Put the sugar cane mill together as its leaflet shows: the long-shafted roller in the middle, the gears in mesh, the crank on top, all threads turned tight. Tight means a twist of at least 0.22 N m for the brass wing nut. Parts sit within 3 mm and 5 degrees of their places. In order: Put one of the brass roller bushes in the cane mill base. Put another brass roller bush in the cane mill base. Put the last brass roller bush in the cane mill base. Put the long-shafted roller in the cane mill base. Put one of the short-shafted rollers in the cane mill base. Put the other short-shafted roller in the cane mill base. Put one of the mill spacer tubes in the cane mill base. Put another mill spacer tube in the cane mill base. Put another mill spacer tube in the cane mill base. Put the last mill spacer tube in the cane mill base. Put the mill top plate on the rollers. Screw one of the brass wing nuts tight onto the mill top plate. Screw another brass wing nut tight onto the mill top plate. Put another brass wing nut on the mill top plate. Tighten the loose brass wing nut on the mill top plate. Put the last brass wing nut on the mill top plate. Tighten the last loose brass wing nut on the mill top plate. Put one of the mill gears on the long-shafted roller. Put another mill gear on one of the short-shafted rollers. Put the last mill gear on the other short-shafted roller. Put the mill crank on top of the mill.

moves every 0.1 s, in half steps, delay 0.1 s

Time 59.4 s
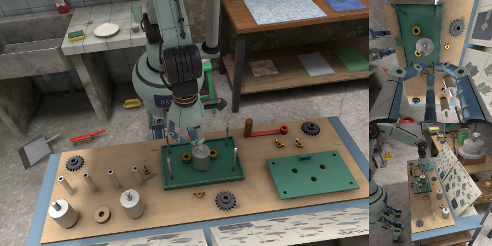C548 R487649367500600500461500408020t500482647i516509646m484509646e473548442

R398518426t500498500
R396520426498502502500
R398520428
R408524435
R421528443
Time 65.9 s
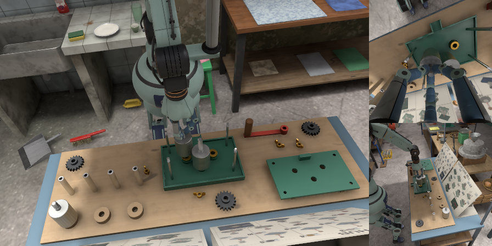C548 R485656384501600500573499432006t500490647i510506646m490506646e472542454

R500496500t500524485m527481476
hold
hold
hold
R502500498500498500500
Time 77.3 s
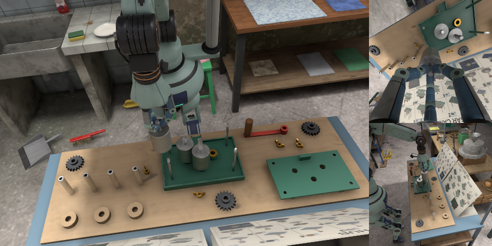C548 R477628371499600500569500428006t500489646i510506646m490505646e471541457

R594470545500494498500
R595482547
R590500543502496498500
R574536534502496498500
R557570525
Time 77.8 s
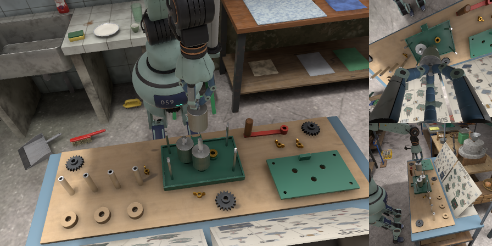C548 R502625384499600500572500431006t500489646i510506646m490505646e474539462

R533592516
R516594507
R508586504500498498500
R506570502
R504546502
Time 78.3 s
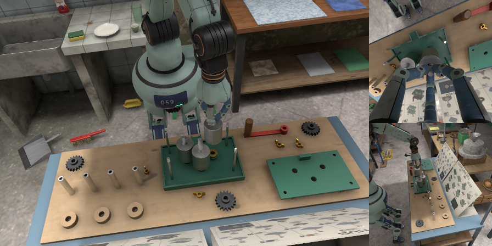C548 R510650387500600500573500432006t500489646i510506646m490505646e479542454

R502530502
R500512502
hold
hold
hold
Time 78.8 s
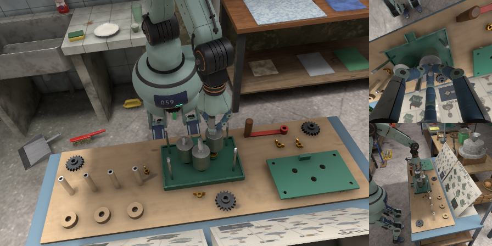C548 R510656387500600500573500432006t500489646i510506646m490505646e480543452

hold
Ri473483478
hold
hold
R498496498
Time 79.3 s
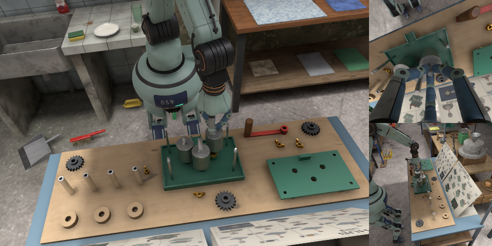C548 R510656387500600500573500432006t500489646i510506646m490505646e480543452

R496500496
R496504494
R496504494500498502500
R496504496
R496504498
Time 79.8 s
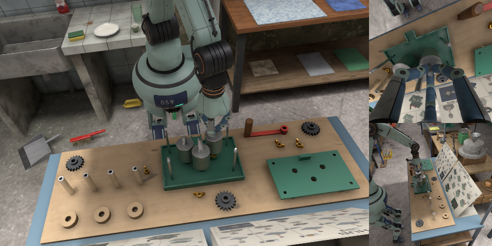C548 R509658386499600500574501433006t500489646i510506646m490505646e480544450

R498506498
R498506500
R500506500
R500508500
R500508500
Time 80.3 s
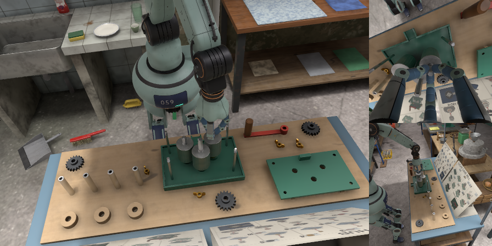C548 R509661385499600500574501433006t500489646i510506646m490505646e481545449

R500508502
R500506502
R500506500
R500504500
R500496500
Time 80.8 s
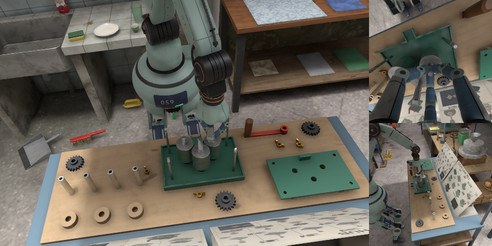C548 R509663385499600500574500433006t500489646i510506646m491505646e481546448

hold
hold
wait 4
R500500500t500517490i479487484m522487484
R500498500t500506497i492495496m508495496
Rt500499500i501500500m499500500
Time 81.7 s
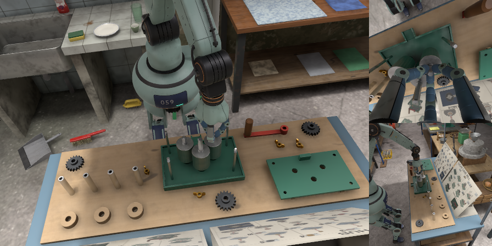C548 R509663385499600500574501433007t500488646i511506646m490505646e481546448

R500496500t500497500i503502500m497502500
Rt500496500i503502500m496502500
R500496500
Rt500499500m497502500
R500494500t500499500i501501500
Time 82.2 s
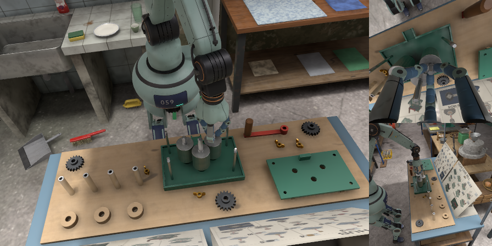C548 R509662385499600500574500433016t500484646i514508646m486507647e481546448

R498478500i501501500
R498464502t500499500i501501500m499501500
R498466502i501501500
R496472498t500499500
R486470495
